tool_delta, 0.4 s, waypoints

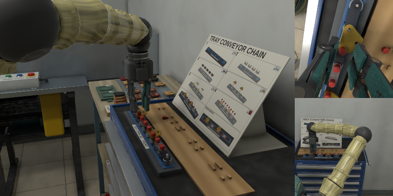R -29 361 908, 1 100 0, 96 -1 29, 26. Camera 1400, 0 35 94, 100 1 0

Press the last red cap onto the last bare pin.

R509558497500500500500
